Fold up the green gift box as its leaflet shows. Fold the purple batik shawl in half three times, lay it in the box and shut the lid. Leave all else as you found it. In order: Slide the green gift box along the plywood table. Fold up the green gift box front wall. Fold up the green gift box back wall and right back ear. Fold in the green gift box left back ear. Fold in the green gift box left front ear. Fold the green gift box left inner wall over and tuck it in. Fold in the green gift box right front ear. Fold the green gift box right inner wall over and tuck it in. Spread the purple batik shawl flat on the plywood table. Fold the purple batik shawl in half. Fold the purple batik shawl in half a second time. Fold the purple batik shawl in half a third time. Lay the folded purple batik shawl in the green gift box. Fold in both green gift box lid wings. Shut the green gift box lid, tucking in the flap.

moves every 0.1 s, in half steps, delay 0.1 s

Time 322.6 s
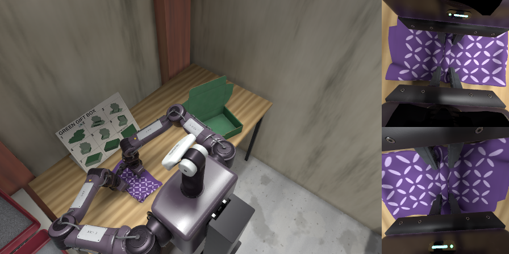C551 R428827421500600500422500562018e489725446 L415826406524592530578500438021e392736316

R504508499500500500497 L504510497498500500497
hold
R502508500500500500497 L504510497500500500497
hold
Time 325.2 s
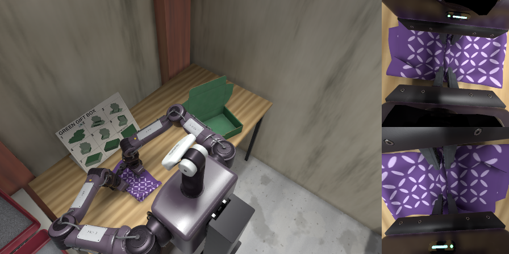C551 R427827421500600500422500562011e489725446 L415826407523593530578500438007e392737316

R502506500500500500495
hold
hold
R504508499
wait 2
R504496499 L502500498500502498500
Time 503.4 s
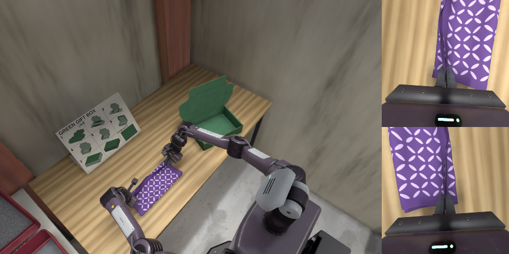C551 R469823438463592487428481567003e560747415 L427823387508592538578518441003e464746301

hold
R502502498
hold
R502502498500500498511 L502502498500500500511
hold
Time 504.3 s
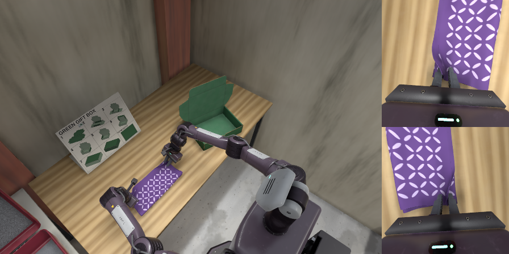C551 R468823439464592487428481567014e558746414 L426823387508592538578518441014e464746302

R500500500 L500500502
L500500502
R502502500
hold
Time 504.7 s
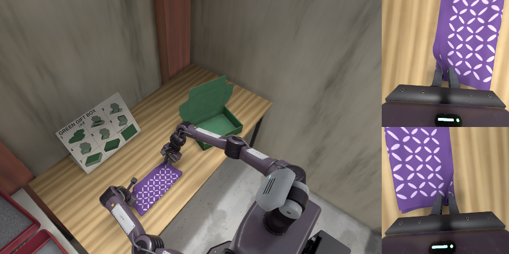C551 R468823439464592487428481567014e557745414 L426823388508592538579518441014e465745304

hold
hold
hold
R504500497 L504500497
R503498495 L503498495
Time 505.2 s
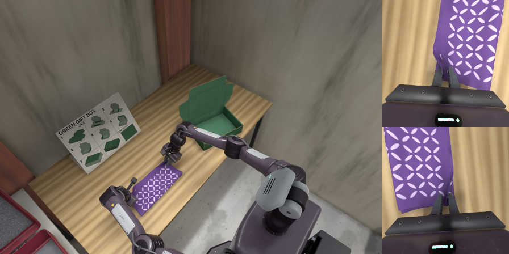C551 R468823439464592487428481567014e556745413 L426823388507592538578518441014e465745304

hold
hold
hold
R499502504500502502540 L499502504500500502540
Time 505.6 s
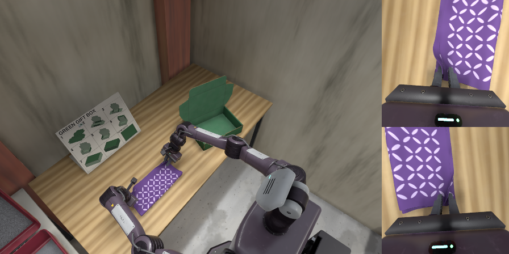C551 R468823439464592487428481567014e557745414 L426823388507592538578518441014e465745304

R493502509503502504540 L493502507503498504540
R491500509503500506540 L489500510505498503540
R489500510505500505540 L487500510505500505540
R488500512505500505532 L488500512505500505539
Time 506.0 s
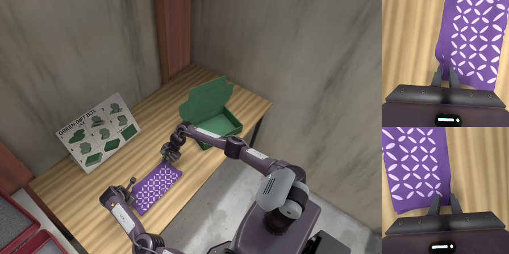C551 R466823441461591489429478567031e556745413 L424823390505592540579521442023e465745305

R487500510505500505500 L487500510503500506500
R487498510505500507500 L487498510505500507500
R487498510505500507500 L489498512507500507500
R489496510507500507500 L489498508505500505500
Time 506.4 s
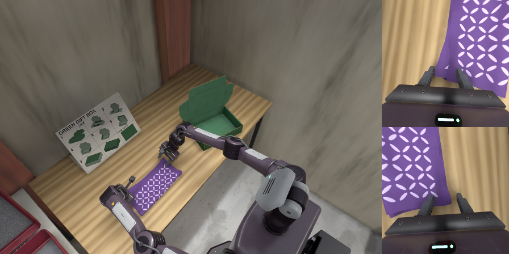C551 R463823444457590492430473566055e554745412 L420823393501590543577527442055e466744307

R491492507505500505500 L491494507505500505500
R497490506503500504500 L495488507
R496486503 L498488502502500502500
R500492500502500502500 L500490500
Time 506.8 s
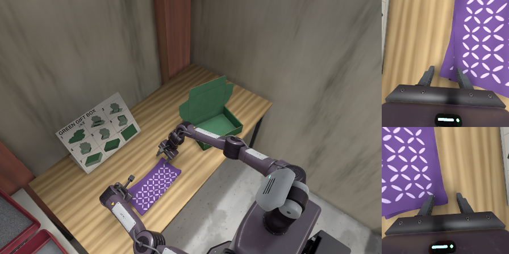C551 R460821446454589494431468565055e555745413 L418821395498589546576531443055e466744307

hold
hold
hold
hold
R503500494 L505502495 B501500500
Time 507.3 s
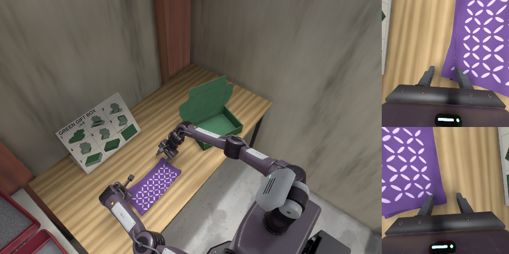C551 R460821446454588495431467565055e555745413 L418820395498589546576531443055e466744307

R509500491 L509502491 B504500500
R512500488 L512500488 B507500500
R516502488 L514500486 B509499500
R518502483 L518502483 B511499499
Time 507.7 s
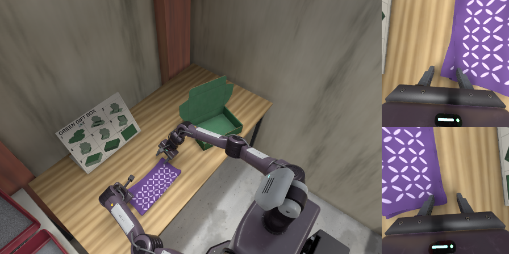C551 R460820446453588495431467565055e559747417 L418820394498589546576531443055e462747303

R522500481 L522500481 B513499499
R521500479 L523500479 B514500500
R521502477 L521502477 B514500500
R521502477 L521502477500500500500 B514500500
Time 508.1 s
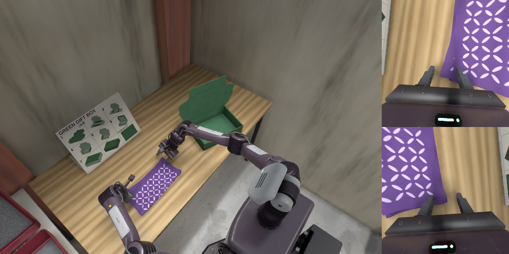C551 R460820446453588495431467565055e562750423 L418820395498589546576531443055e457749299

R523500479 L521500479 B514499500
R520500481 L522500481 B513499499
R518502483 L520500483 B512499499
R516502484 L516500486 B510500500
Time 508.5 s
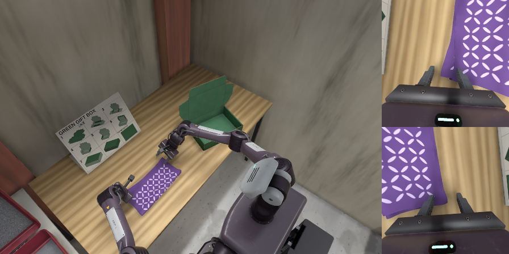C551 R460820446453588495432467565055e564753429 L418820394498589546576531443055e451752296

R512500488 L510500486 B507500500
R507500491 L509502491 B505500500
R505500495
hold
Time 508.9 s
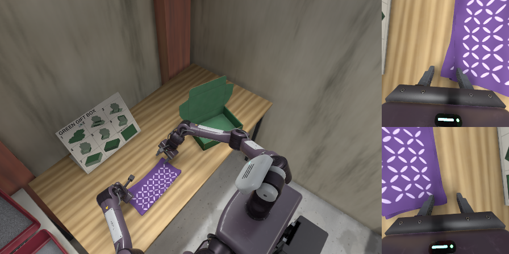C551 R460820446453588495431467565055e565755432 L418821394498589546576531443055e448753294

hold
R505492495501500496524 L508492497498504500533
R507484491501500492500 L514486496496506499500
R506484487503500490500 L518484496494510499500
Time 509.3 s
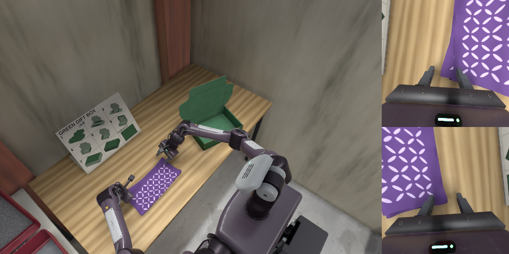C551 R461820446455589496431468565055e564754432 L419820394498589545575531442055e448753295

R508490485503498490500 L522488495492512499500
R510494483502498488500 L525492494490514497500
R512496482504500483500 L527496494490514497500
R513498480503500481500 L529498494490516497500
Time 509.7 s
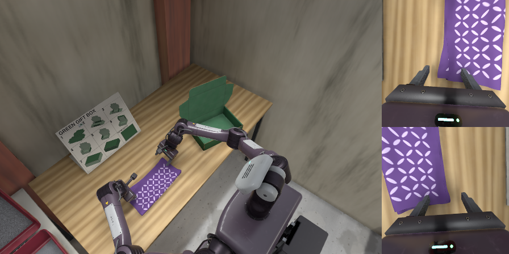C551 R463817442464593497428474564079e559751431 L424817393504592539570525433088e448750298

R515502478503498481500 L531502492488518498500
R517504475505498479500e464480491 L537502493488520498500e502482530
R518504471505500479500e462474491 L541502492488520498500e498476529
R518502469505500479500e464472491 L543504490486518498500e500474528
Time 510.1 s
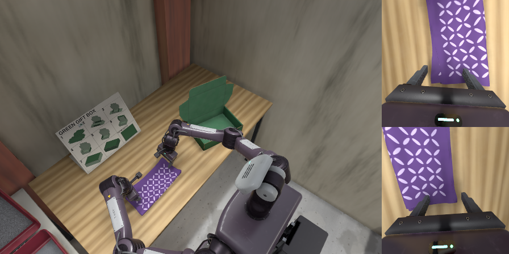C551 R465817438477597500424482563079e554749430 L430817392510595531561519423088e448748302

R520506469505498479500e462472489 L543504490485520496500e502476532
R518508471503498479500e460468485 L539506491487520496500e503476534
R515510476503498479500e455462482 L535508493488518498500e507476533
R512510482503498481500e453460478 L527508494488516498500e509476537
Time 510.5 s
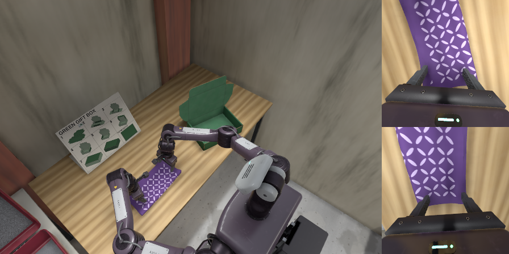C551 R469818432492600503422492562079e547742428 L439818391516597519549508413088e448742308

R509512491504500483500e456468474 L517512494490516497500e509476539
R506518497503500490500e469482478 L510520497494512499500e508484531
R502526500e482492486 L504528499496506501500e511494521
R502526500e491498491 L502528500e507498519
